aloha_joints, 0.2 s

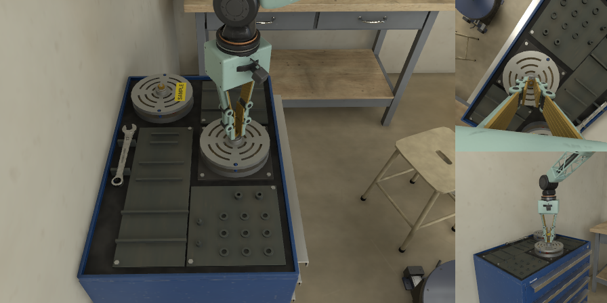R joints 13 49 70 0 61 -133, 961 -217 90, 1 0 -100, 87 49 1, 16. Torso joints 163. Camera 991 469 763, -1 -67 -74, -100 1 0
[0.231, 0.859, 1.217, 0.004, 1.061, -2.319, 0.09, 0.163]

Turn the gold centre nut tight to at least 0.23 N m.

[0.230, 0.859, 1.217, 0.002, 1.060, -2.065, 0.05, 0.163]
